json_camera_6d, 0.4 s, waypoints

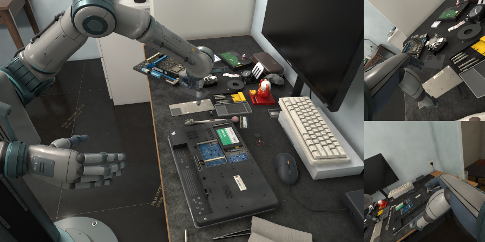R -166 58 565, 53 -13 84, 82 33 -46, 93, tips 15 -10 122, 21 103 119, 4 105 123, -13 105 119, -28 101 98. L 48 -108 1036, 0 74 68, 21 66 -72, 93, tips 15 9 122, 23 -103 119, 6 -98 124, -8 -31 78, -18 -33 70. Camera 691, -1 -74 -67
{"right": {"position": [-0.166, 0.058, 0.565], "rotation": [0.221, -0.933, -0.283, 0.820, 0.335, -0.463], "gripper": 0.093, "thumb": [0.015, -0.010, 0.122], "index": [0.021, 0.103, 0.119], "middle": [0.004, 0.105, 0.123], "ring": [-0.013, 0.105, 0.119], "little": [-0.028, 0.101, 0.098]}, "left": {"position": [0.048, -0.108, 1.036], "rotation": [0.978, -0.143, 0.154, 0.210, 0.663, -0.719], "gripper": 0.093, "thumb": [0.015, 0.009, 0.122], "index": [0.023, -0.103, 0.119], "middle": [0.006, -0.098, 0.124], "ring": [-0.008, -0.031, 0.078], "little": [-0.018, -0.033, 0.070]}}

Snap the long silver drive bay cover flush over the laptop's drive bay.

{"right": {"position": [-0.166, 0.058, 0.565], "rotation": [0.221, -0.933, -0.283, 0.820, 0.335, -0.463], "gripper": 0.093, "thumb": [0.015, -0.010, 0.122], "index": [0.021, 0.103, 0.119], "middle": [0.004, 0.105, 0.123], "ring": [-0.013, 0.105, 0.119], "little": [-0.028, 0.101, 0.098]}, "left": {"position": [0.051, -0.098, 1.045], "rotation": [0.977, -0.146, 0.153, 0.211, 0.663, -0.718], "gripper": 0.081, "thumb": [0.015, -0.001, 0.122], "index": [0.023, -0.094, 0.122], "middle": [0.007, -0.098, 0.123], "ring": [-0.008, -0.031, 0.078], "little": [-0.018, -0.033, 0.071]}}
